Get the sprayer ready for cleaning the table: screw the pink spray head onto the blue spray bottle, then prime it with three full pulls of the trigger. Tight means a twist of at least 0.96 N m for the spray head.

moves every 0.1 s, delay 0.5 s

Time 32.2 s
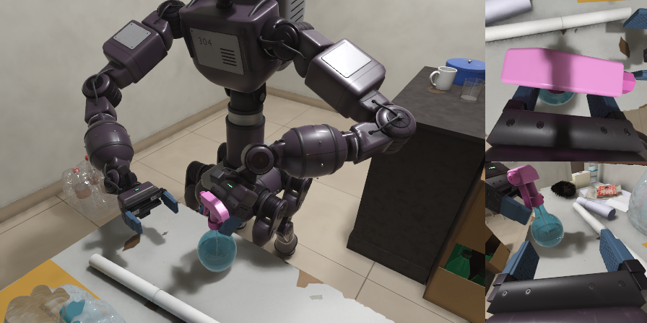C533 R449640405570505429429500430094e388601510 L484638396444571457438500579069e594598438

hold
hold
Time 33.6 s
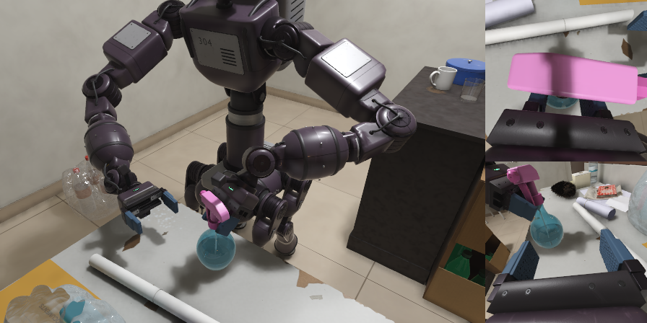C533 R449640405570505429429500430094e388601510 L485638395444570456438500579046e594597438

L497501503501500500521
hold
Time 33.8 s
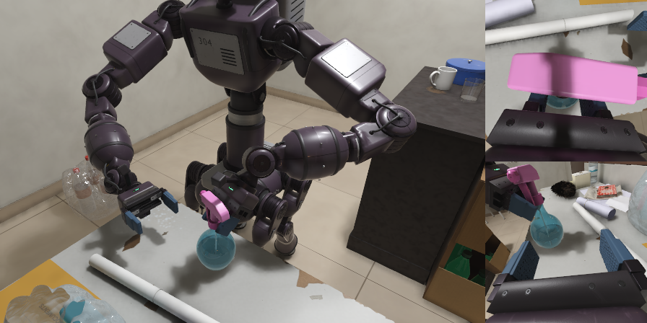C533 R449640405570505429429500430094e388601510 L485638395444570456438500579046e594597438

L500499500500500500488
L502499498
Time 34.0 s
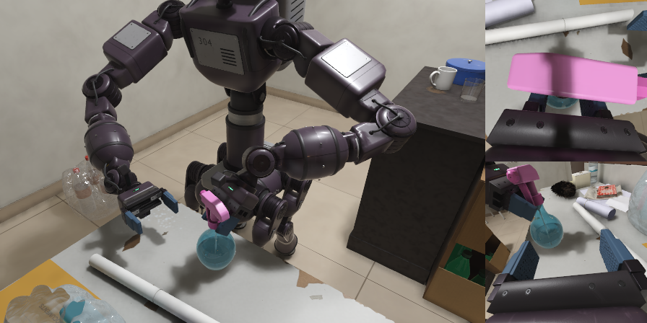C533 R449640405570505429429500430094e388601510 L484638395444570456438500579046e594597438

L503500496500500500471
L503500496
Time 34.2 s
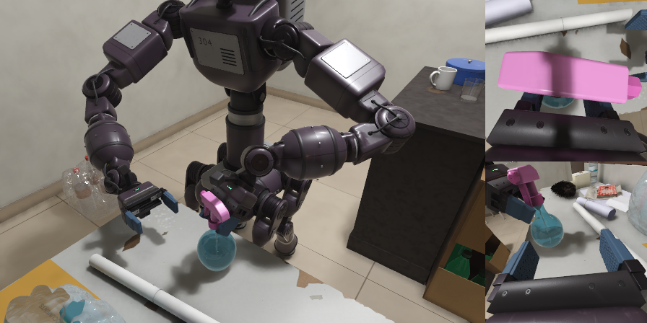C533 R449640405570505429429500430094e388601510 L484639396444570456438500579065e594597438

hold
hold
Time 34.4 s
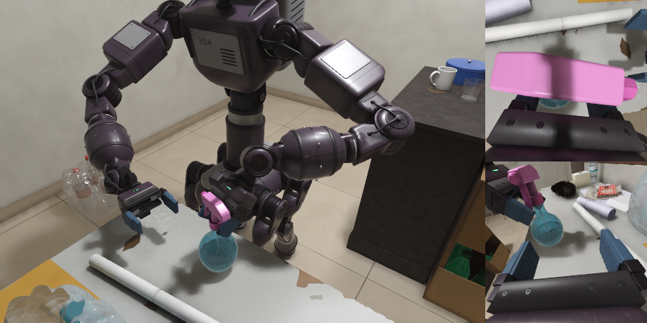C533 R449640405570505429429500430094e388601510 L484639396444571456438500579067e593598438

L500500500
hold
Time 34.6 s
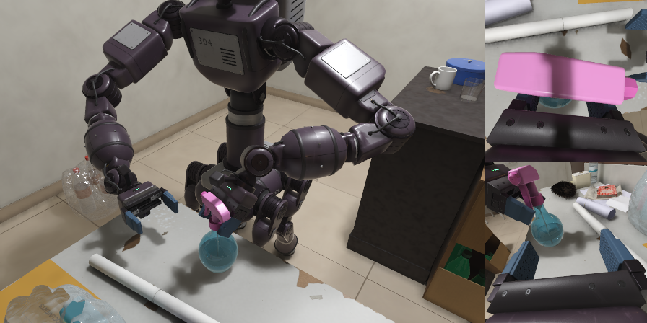C533 R449640405570505429429500430094e388601510 L484639395444570456438500579067e594597438

hold
hold
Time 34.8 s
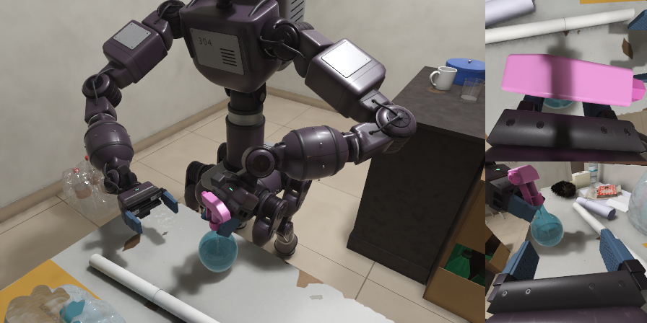C533 R449640405570505429429500430094e388601510 L485639394444570456438500579048e594597438

hold
L498500502500500500510
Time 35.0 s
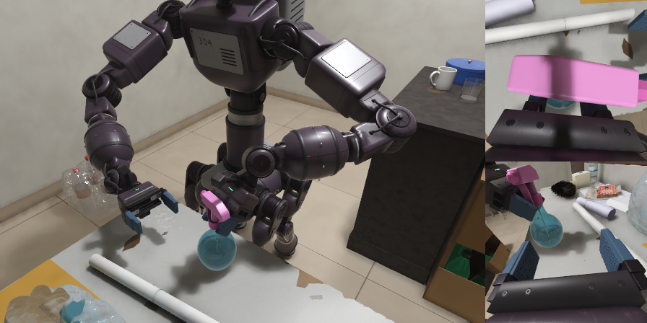C533 R449640405570505429429500430094e388601510 L485639394444570456438500579046e594597438

L497500504500500500514
L497500504
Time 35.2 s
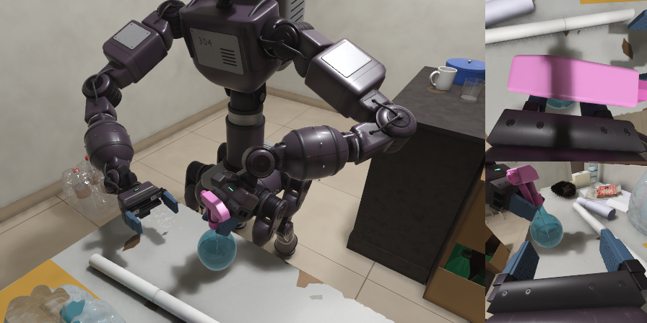C533 R449640405570505429429500430094e388601510 L485639394444570456438500579046e594597438

L498500502500500500521
L499500501
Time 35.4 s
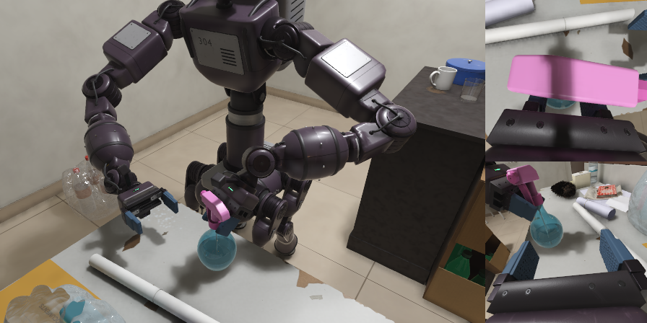C533 R449640405570505429429500430094e388601510 L485639394444570456438500579046e594597438

hold
hold
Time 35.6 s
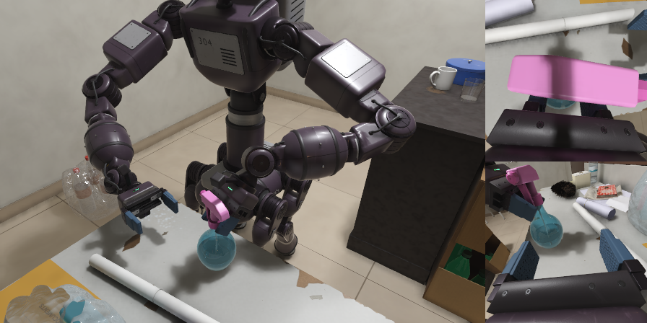C533 R449640405570505429429500430094e388601510 L484639395444570456438500579046e594597438

L500500500500500500488
L502500498
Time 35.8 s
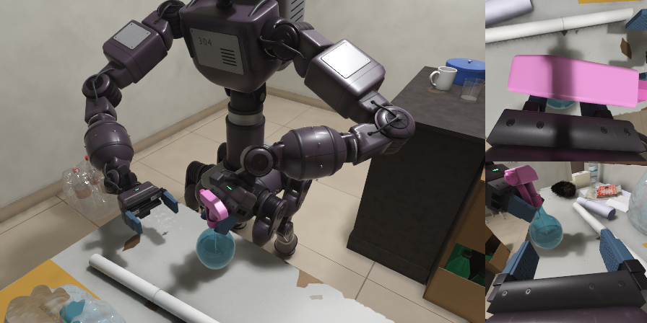C533 R449640405570505429429500430094e388601510 L484639396444571456438500579056e593598438

L503500496500500500471
L503500496
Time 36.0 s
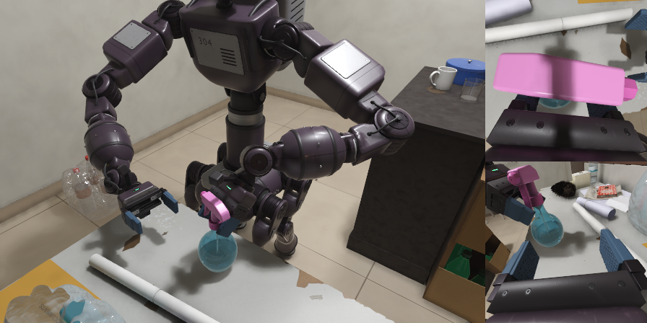C533 R449640405570505429429500430094e388601510 L484639396444570456438500579067e593598438

hold
hold
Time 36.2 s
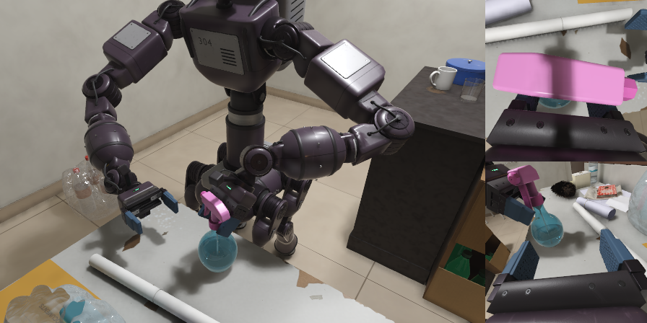C533 R449640405570505429429500430094e388601510 L484639396444570456438500579067e593598438

L501500500
hold
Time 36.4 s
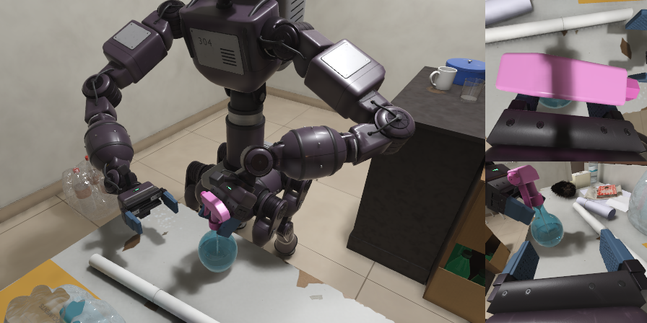C533 R449640405570505429429500430094e388601510 L484639395444570456438500579067e593598438

hold
hold
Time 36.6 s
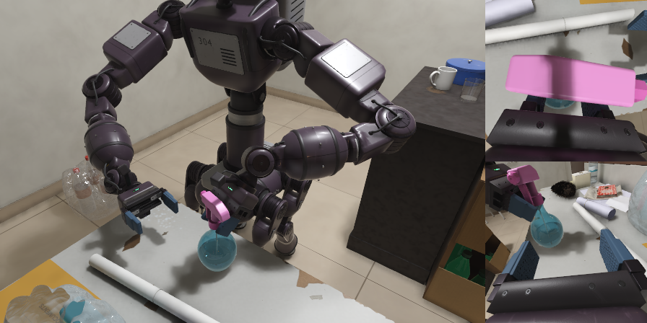C533 R449640405570505429429500430094e388601510 L485638394444570456438501579046e594597438

hold
L498500502500500500510
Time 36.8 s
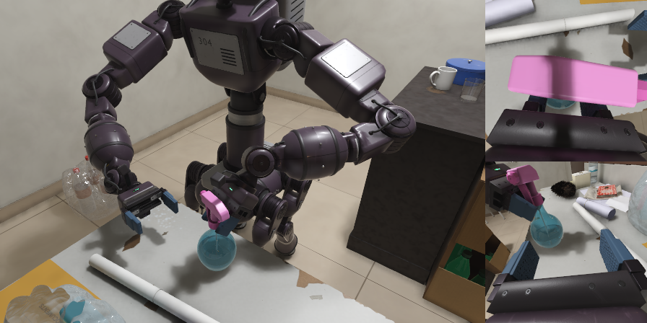C533 R449640405570505429429500430094e388601510 L485638395444570456438501579046e594597438

L497500503500500500514
L497500504
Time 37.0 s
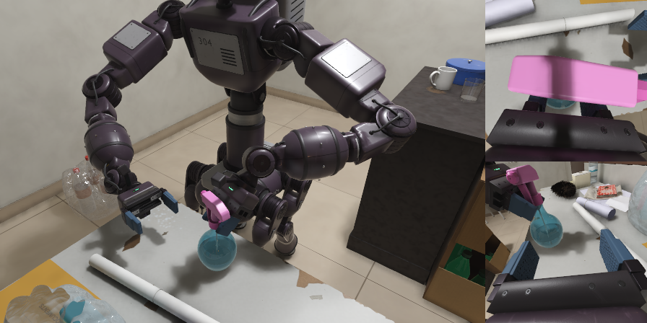C533 R449640405570505429429500430094e388601510 L485638394444570456438500579046e594597438

L498500503501500500526
L499500501
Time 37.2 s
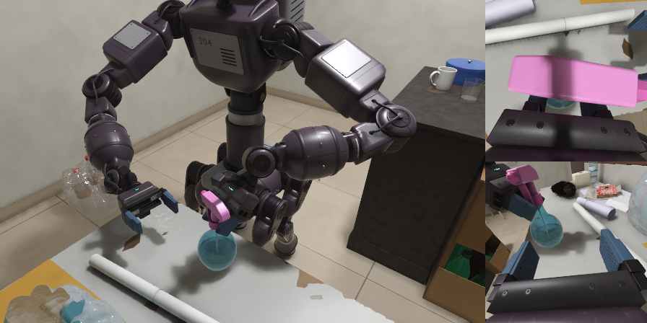C533 R449640405570505429429500430094e388601510 L485638394444570456438500579046e594597438

hold
hold
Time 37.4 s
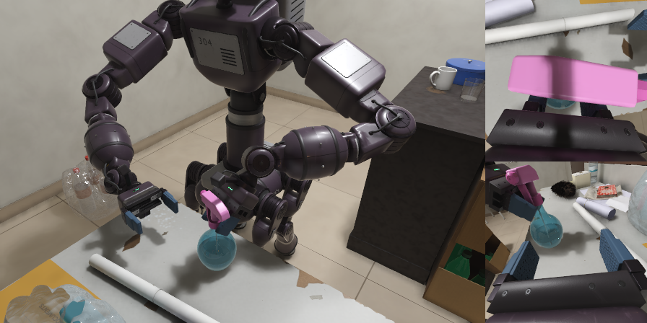C533 R449640405570505429429500430094e388601510 L484638395444570456438501579046e594597438

L500500500500500500503
L503496503
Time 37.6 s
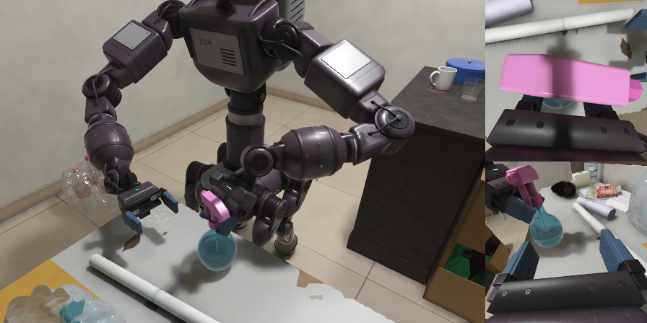C533 R449640405570505429429500430094e388601510 L484639396444570456438501579064e594598438

L508490506500500500506
L514483511
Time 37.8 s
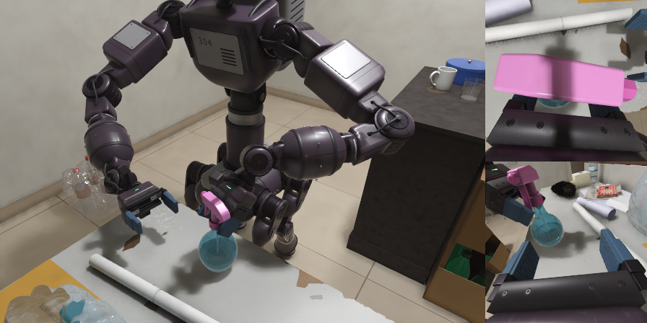C533 R449640405570505429429500430094e388601510 L484638396444571456438500579072e593598438

L518476515500500501506e521473505
L522472518e524464506
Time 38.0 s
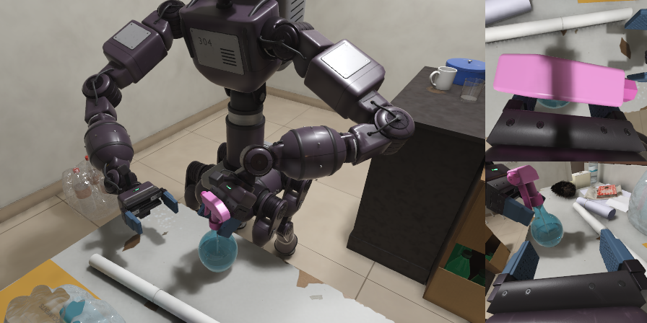C533 R449640405570505429429500430094e388601510 L484639396444571456438500579075e593598438

L523470520500500500505
L524469520
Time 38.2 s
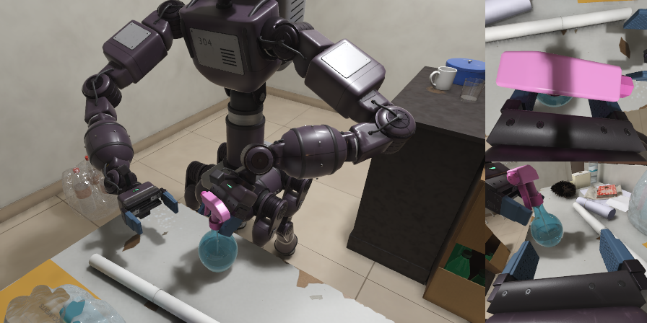C533 R449640405570505429429500430094e388601510 L485637397444571456438500579081e594597438

L523470519
L517477515
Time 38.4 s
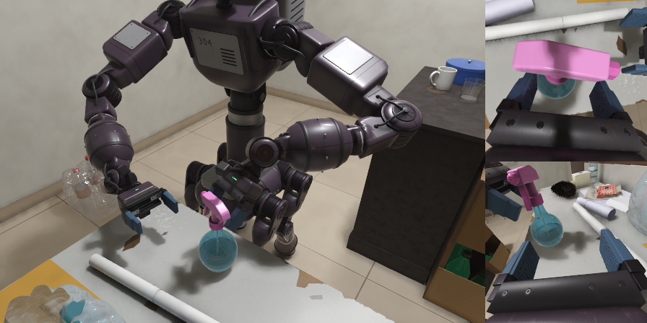C533 R449640405570505429429500430094e388601510 L489631400444570456438500578087e600591440

L510486510
L505494504
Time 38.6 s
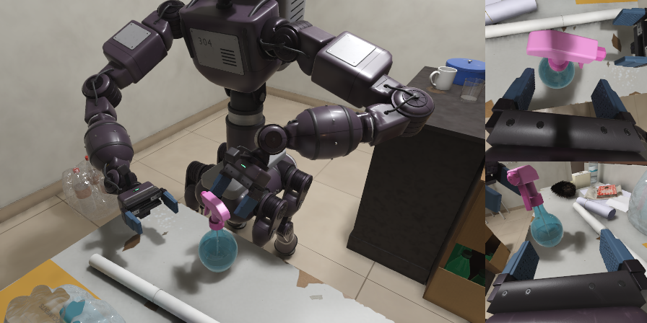C533 R449640405570505429429500430094e388601510 L493626403444570456438500578092e603586440

L502498501
L500499500500501500500
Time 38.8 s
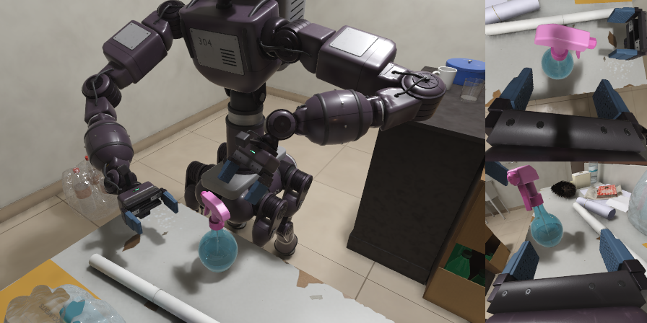C533 R449640405570505429429500430094e388601510 L499619408444570456438500578092e608577443

hold
hold
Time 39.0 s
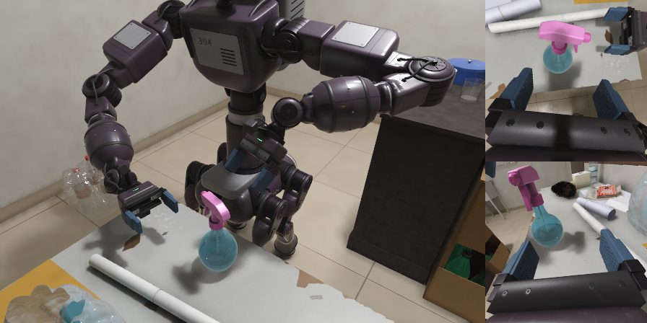C533 R449640405570505429429500430094e388601510 L502615411444570456438500578092e612569445

hold
hold
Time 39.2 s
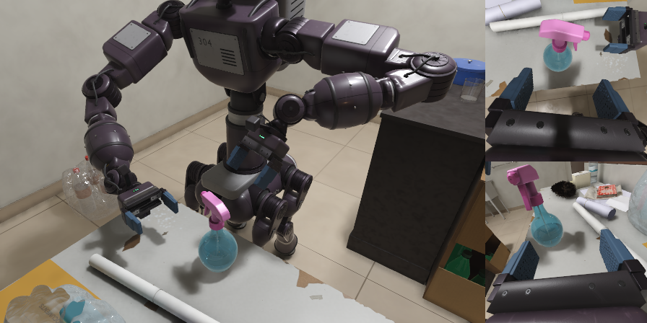C533 R449640405570505429429500430094e388601510 L503614411444570456438500578092e613566446

hold
hold
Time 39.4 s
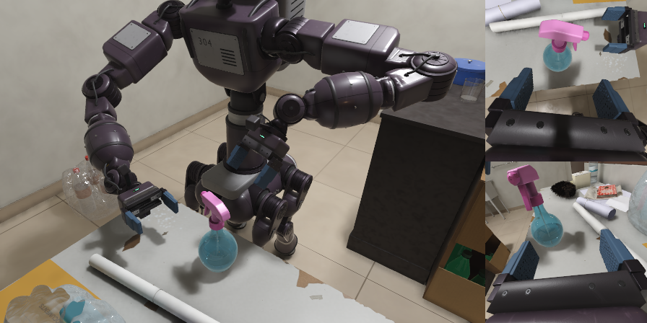C533 R449640405570505429429500430094e388601510 L503614411444570456438500579092e613566446

hold
hold
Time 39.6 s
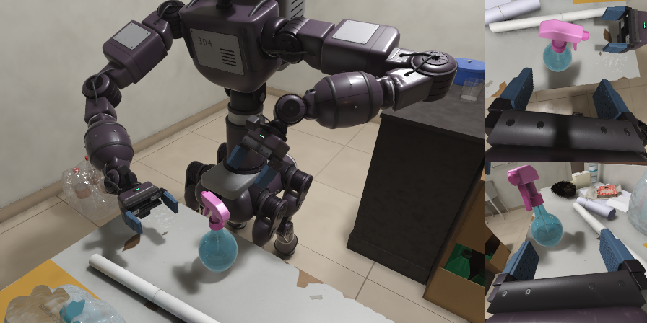C533 R449640405570505429429500430094e388601510 L503614411444570456438500579092e613566446

hold
hold
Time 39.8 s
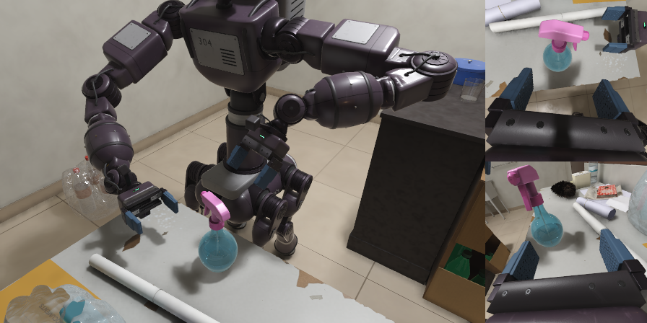C533 R449640405570505429429500430094e388601510 L503614411444570456438500579092e613566446

hold
hold
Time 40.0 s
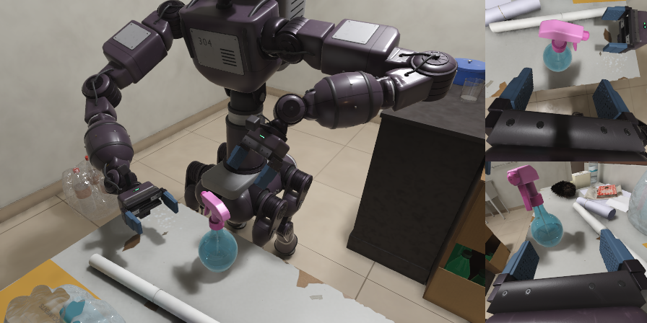C533 R449640405570505429429500430094e388601510 L503614411444570456438500579092e613566446

hold
hold
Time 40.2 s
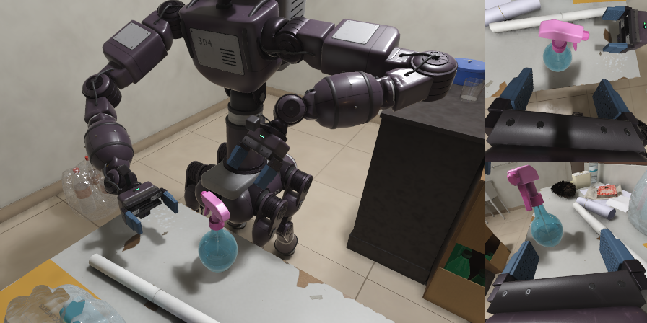C533 R449640405570505429429500430094e388601510 L503614411444570456438500579092e613566446

done
